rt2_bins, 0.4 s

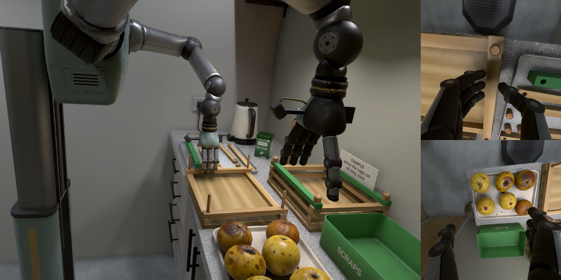R 505 -454 301, 0 0 -100, 0 100 0, 126, tips 0 -75 145, 23 74 147, 0 74 147, -23 74 147. L 432 139 56, 1 -7 -100, -5 100 -7, 22, tips 0 22 144, 23 -18 146, 0 -18 147, -23 -18 147. Base. Camera 198 -934 521, 21 93 -31, 98 -19 8

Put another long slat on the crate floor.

0 128 128 128 128 128 128 0 128 128 128 128 128 128 128 128 128 128 128 128 134 133 181 128 128 138 183 128 130 129 128 126 128 128 126 128 128 126 128 128 128 128
